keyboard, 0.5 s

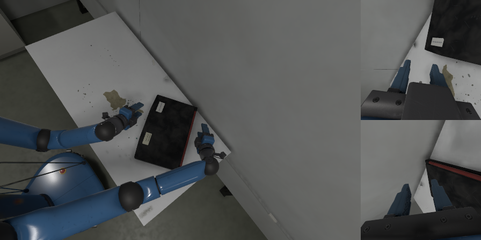R 256 900 306, 5 53 84, -16 84 -52, 43. L -52 899 394, 51 52 69, -13 84 -53, 43. Camera 1073, 15 92 36, 99 -16 0

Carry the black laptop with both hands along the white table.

R> f53 L> f52
